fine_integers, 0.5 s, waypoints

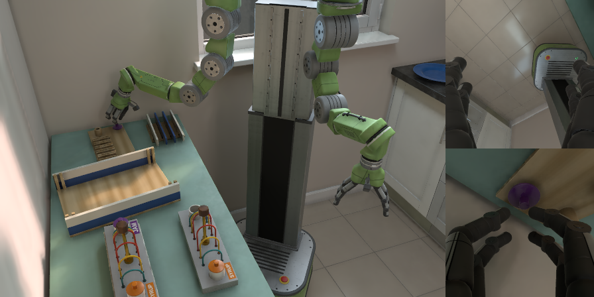R 60 -747 62, -1 -47 -88, 100 -1 0, 21, tips 18 -19 147, 18 19 146, -18 19 146, -18 -19 146. L 370 377 128, 0 0 -100, 0 -100 0, 126, tips 18 74 147, 18 -74 147, -18 -74 147, -18 74 147. Base. Camera 1428 335 974, -78 -31 -55, -36 93 -1
5979,-74687,6242,19632,19406,-4906,2142,1830,-1865,14680,1842,1877,14634,-1842,1892,14644,-1842,-1925,14649,37022,37714,12754,-31405,8,18,12610,1843,7401,14657,1842,-7409,14653,-1842,-7409,14653,-1842,7409,14653,0,0,0

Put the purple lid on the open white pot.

6671,-75106,4199,19543,19492,-4874,2175,1831,-1886,14687,1842,1909,14643,-1842,1923,14654,-1842,-1882,14658,37026,37689,12760,-31411,8,10,12610,1843,7402,14656,1842,-7410,14652,-1842,-7410,14652,-1842,7410,14652,-15,-4,-2
